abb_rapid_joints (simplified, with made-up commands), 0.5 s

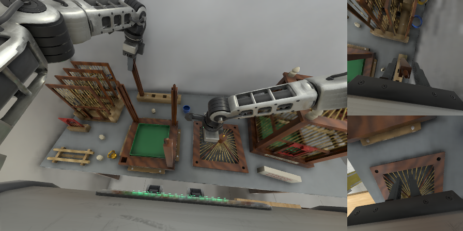R joints 84 33 -118 115 -109 64 -1, 335 -116 65, 0 0 -100, 100 -2 0, 20. L joints 96 13 -111 39 -89 90 -66, 614 241 234, 0 34 -94, 100 -2 0, 43. Torso joints 427. Base. Head 4 55. Camera 112 5 549, 57 4 -82, 7 -100 0
T_ROB_R: MoveAbsJ [84.1,33.5,-118.1,115.3,-109.3,64.4,-1.1], v10, fine, tool0;
T_ROB_R: g_MoveTo 19.9;
T_ROB_L: MoveAbsJ [95.8,12.7,-111.0,38.9,-89.1,90.3,-66.0], v10, fine, tool0;
T_ROB_L: g_MoveTo 42.5;
Set_torso [426.6];
Set_base [0.0,0.0,0.0];
Set_head [4.0,54.9];

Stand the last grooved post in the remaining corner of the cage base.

T_ROB_L: MoveAbsJ [95.8,12.8,-111.0,39.2,-89.1,90.2,-66.0], v10, fine, tool0;
T_ROB_L: g_MoveTo 2.5;
Set_base [-0.2,0.1,0.0];
